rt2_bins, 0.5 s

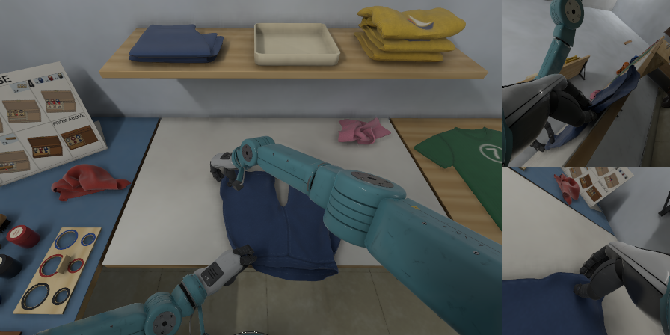R 577 87 17, 4 5 -100, 57 82 6, 24, tips 15 25 125, 21 63 126, 4 65 126. L 329 1 23, 48 -56 -67, -43 51 -74, 0, tips 15 -36 125, 21 -50 125, 5 -48 126. Base. Head 0 50. Camera 129 0 605, 65 0 -76, 0 -100 0

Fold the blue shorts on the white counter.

0 128 128 128 128 128 128 247 128 134 128 128 120 128 128 121 128 128 128 128 128 128 128 255 128 128 128 128 128 128 128 128 128 128 128 128 128 128
